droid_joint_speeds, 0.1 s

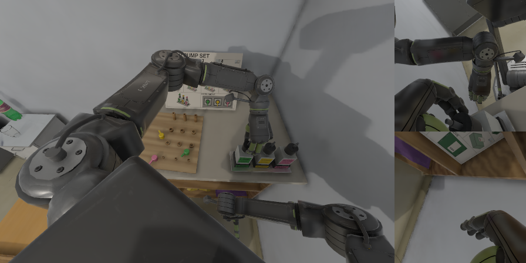R joints 56 2 -126 92 -135 94 -83, 242 -76 687, -35 -56 -75, 91 -4 -40, 96, tips 15 -12 123, 21 106 124, 4 106 125, -13 107 122, -28 104 102. L joints 86 26 -100 79 128 -78 -94, 432 66 942, -2 -2 -100, 75 66 -2, 32, tips 15 -23 124, 24 -70 125, 6 -68 125, -10 -43 56, -22 -42 51. Torso joints 463. Base. Head 37 53. Camera 83 46 1423, 47 36 -80, 61 -79 0

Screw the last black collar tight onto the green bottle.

[-0.02, -0.01, -0.01, -0.03, -0.01, -0.02, -0.01, 0.00, 0.000, 0.000, 0.000, 0.000, 0.000, 0.000, 0.000, 0.000, 0.000, 0.000, 0.000, 0.000, 0.000, 0.000, 0.000, -0.03, -0.57, 0.00, -0.49, -0.33, -1.00, -1.40, 0.82, 0.000, 0.000, 0.000, 0.000, 0.000, 0.000, 0.000, 0.000, 0.000, 0.000, 0.000, 0.000, 0.000, 0.000, 0.000, 0.008, 0.000, 0.000, 0.00, 0.00, 0.00]
